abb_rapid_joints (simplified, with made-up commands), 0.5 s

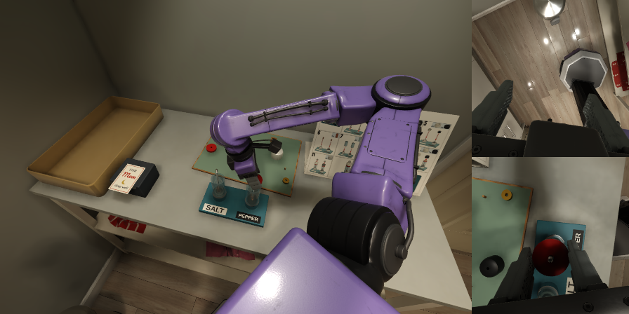R joints 140 76 35 134 -43 -122 45, 323 -336 176, -23 -25 -94, -75 66 0, 44. L joints 170 -17 -49 100 51 -104 -17, 364 434 458, 0 0 -100, 0 -100 0, 94. Torso joints 832. Base. Head -43 50. Camera 107 -53 684, 47 -45 -76, -69 -73 0
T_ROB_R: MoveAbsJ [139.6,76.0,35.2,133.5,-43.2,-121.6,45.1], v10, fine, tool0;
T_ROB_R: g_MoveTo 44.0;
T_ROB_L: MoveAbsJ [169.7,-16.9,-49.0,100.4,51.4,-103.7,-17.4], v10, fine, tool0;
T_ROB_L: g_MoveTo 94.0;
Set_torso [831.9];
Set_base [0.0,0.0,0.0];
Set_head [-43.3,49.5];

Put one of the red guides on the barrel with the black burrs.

T_ROB_R: MoveAbsJ [137.0,75.7,34.9,133.3,-46.9,-118.6,43.6], v30, fine, tool0;
T_ROB_R: g_MoveTo 36.1;
Set_base [-0.1,0.0,0.0];
